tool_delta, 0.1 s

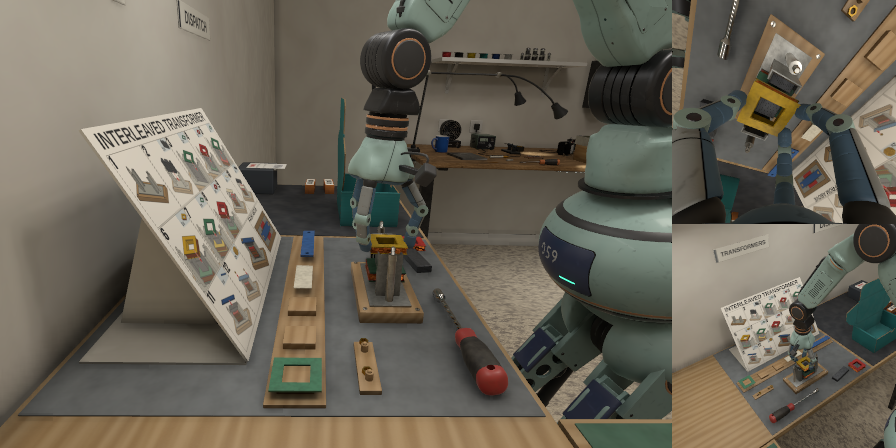R 64 213 593, -5 100 0, -100 -5 -4, 50, tips 0 -54 148, 19 12 149, -19 12 149. Base. Camera 311, 1 31 95, 100 -3 0

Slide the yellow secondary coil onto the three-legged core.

R500500506500500500485t500506500i498496499m501496499
